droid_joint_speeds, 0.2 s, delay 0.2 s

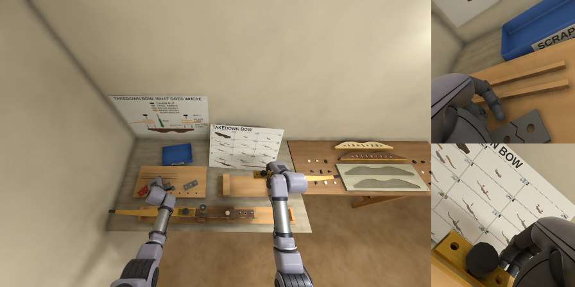R joints 6 1 99 1 -68 0, 516 -278 206, 0 -1 -100, 100 0 0, 33, tips 15 23 124, 23 71 125, 5 70 125, -12 43 56, -28 40 51. L joints 11 1 51 -32 -33 54, 505 323 22, 0 0 -100, -86 -51 0, 27, tips 15 -17 108, 23 -75 109, 5 -43 72, -11 -40 64, -27 -38 58. Torso joints 719. Base. Head 0 58. Camera 229 0 968, 53 0 -85, 0 -100 0

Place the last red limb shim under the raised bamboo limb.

[0.00, 0.00, 0.00, 0.00, 0.00, 0.00, 0.82, 0.000, 0.000, 0.000, 0.000, 0.000, 0.000, 0.000, 0.000, 0.000, 0.000, 0.000, 0.000, 0.000, 0.000, 0.000, -0.12, 0.08, 0.46, 0.15, -0.37, 0.00, 0.70, 0.000, 0.000, 0.000, 0.000, 0.000, 0.000, 0.000, 0.000, 0.000, 0.001, -0.001, 0.005, 0.000, 0.000, 0.000, 0.000, 0.000, 0.000, 0.00, 0.00, 0.00]
